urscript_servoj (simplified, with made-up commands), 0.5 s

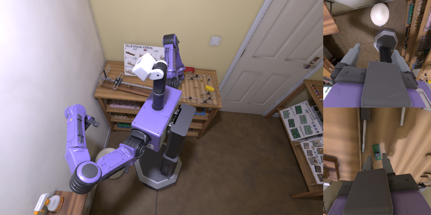R joints 149 42 -73 120 65 -26 -76, 96 -582 51, 0 0 -100, -77 -63 0, 30. L joints 170 53 27 126 -24 -94 73, 379 251 323, 0 0 -100, 0 -100 0, 94. Torso joints 785. Base. Camera -140 479 1233, 18 -53 -83, -91 -41 6
right: servoj([2.6045, 0.7413, -1.2820, 2.0948, 1.1331, -0.4499, -1.3342])
right: rq_move(174)
left: servoj([2.9631, 0.9252, 0.4721, 2.2074, -0.4208, -1.6488, 1.2816])
left: rq_move(0)
set_torso([0.785])
set_base([0.000, 0.000, 0.0000])

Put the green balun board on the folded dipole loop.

right: servoj([2.6052, 0.8353, -1.2464, 2.0489, 1.1468, -0.3783, -1.3941])
left: servoj([2.9628, 0.9261, 0.4714, 2.2070, -0.4212, -1.6491, 1.2811])
set_base([0.000, 0.000, 0.0001])
